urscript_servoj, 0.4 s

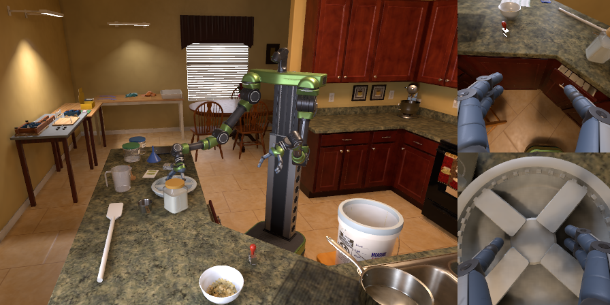R joints 22 37 52 48 -86 50, 744 -365 946, 50 3 -87, 7 -100 0, 99, tips 0 -59 145, 12 58 147, -12 58 147. L joints 15 2 134 51 -94 80, 562 229 1164, 77 0 -64, 0 -100 0, 99, tips 0 59 146, 12 -58 147, -12 -58 147. Torso joints 720. Base. Camera 2009 1031 1859, -75 -56 -35, -60 80 1
servoj([0.3812, 0.6462, 0.9049, 0.8425, -1.4932, 0.8765]) # right
rq_move(54) # right
set_thumb([0.000, -0.059, 0.145]) # right
set_index([0.012, 0.058, 0.147]) # right
set_middle([-0.012, 0.058, 0.147]) # right
servoj([0.2549, 0.0358, 2.3326, 0.8844, -1.6329, 1.3980]) # left
rq_move(54) # left
set_thumb([0.000, 0.059, 0.146]) # left
set_index([0.012, -0.058, 0.147]) # left
set_middle([-0.012, -0.058, 0.147]) # left
set_torso([0.720])
set_base([0.000, 0.000, 0.0000])

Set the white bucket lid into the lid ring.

servoj([0.3819, 0.6499, 0.8909, 0.8447, -1.4890, 0.8682]) # right
rq_move(53) # right
rq_move(52) # left
set_middle([-0.012, -0.057, 0.146]) # left
set_base([0.000, 0.000, -0.0003])
